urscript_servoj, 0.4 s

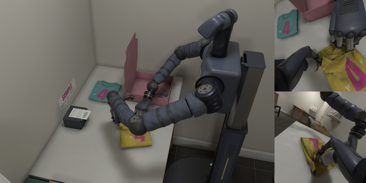R joints 42 41 -84 102 101 -15 -49, 397 16 48, 0 47 -88, 29 85 45, 0, tips 14 37 124, 22 50 126, 9 52 126, -12 47 121, -28 49 109. L joints 64 20 -84 72 78 -71 -17, 512 62 48, -28 36 -89, -28 86 44, 0, tips 11 -52 121, 21 -45 124, 0 -55 127, -13 -47 121, -28 -49 109. Torso joints 728. Base. Camera 150 1199 1264, 18 -75 -63, -97 -23 0
servoj([0.7364, 0.7195, -1.4742, 1.7832, 1.7649, -0.2646, -0.8519]) # right
rq_move(255) # right
set_thumb([0.014, 0.037, 0.124]) # right
set_index([0.022, 0.050, 0.126]) # right
set_middle([0.009, 0.052, 0.126]) # right
set_ring([-0.012, 0.047, 0.121]) # right
set_little([-0.028, 0.049, 0.109]) # right
servoj([1.1116, 0.3461, -1.4702, 1.2625, 1.3656, -1.2437, -0.2939]) # left
rq_move(255) # left
set_thumb([0.011, -0.052, 0.121]) # left
set_index([0.021, -0.045, 0.124]) # left
set_middle([0.000, -0.055, 0.127]) # left
set_ring([-0.013, -0.047, 0.121]) # left
set_little([-0.028, -0.049, 0.109]) # left
set_torso([0.728])
set_base([0.000, 0.000, 0.0000])

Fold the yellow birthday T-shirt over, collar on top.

servoj([0.5840, 0.7301, -1.2941, 1.7422, 1.9492, -0.3452, -1.1232]) # right
set_thumb([0.021, 0.076, 0.103]) # right
set_index([0.018, 0.025, 0.112]) # right
set_middle([0.005, 0.038, 0.119]) # right
set_ring([-0.012, 0.048, 0.121]) # right
servoj([1.1346, 0.2538, -1.5012, 1.1535, 1.3885, -1.2467, -0.3332]) # left
set_thumb([0.020, -0.082, 0.101]) # left
set_index([0.018, -0.026, 0.113]) # left
set_middle([0.005, -0.039, 0.119]) # left
set_ring([-0.013, -0.048, 0.121]) # left
set_little([-0.028, -0.050, 0.109]) # left
set_base([0.000, 0.000, -0.0004])
